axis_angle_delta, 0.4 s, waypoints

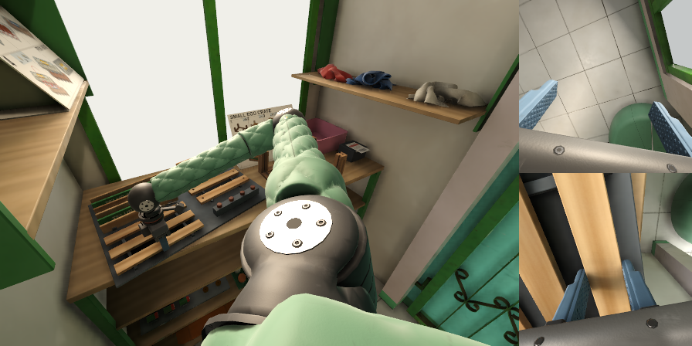R 556 -442 30, 0 -1 -100, -87 50 0, 39. L 457 467 51, 6 16 -98, 25 -96 -14, 110. Base. Head -72 34. Camera 85 -84 659, 26 -79 -56, -95 -31 0

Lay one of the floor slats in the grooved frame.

right position: -0.9 -1.8 10.6; rotation: 0.18 -0.43 -0.88 0.3; gripper: 2.9
left position: 0.0 0.0 0.0
